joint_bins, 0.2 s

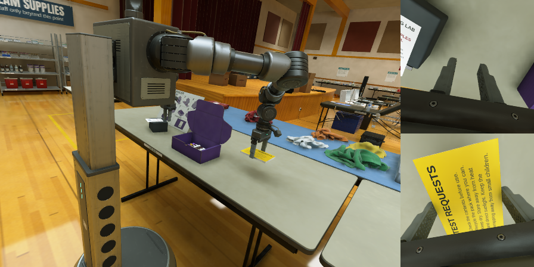R joints 91 41 -120 92 -61 -1 48, 526 -354 921, 0 0 -100, -100 -5 0, 99. L joints 89 44 -117 113 -64 -11 -20, 440 310 922, 0 0 -100, 6 -100 0, 34. Torso joints 846. Base. Camera -341 -809 1319, 67 67 -33, 73 -67 11

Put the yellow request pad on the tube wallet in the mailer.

127 120 128 160 127 112 164 204 128 127 128 128 128 128 129 80 128 128 128 128
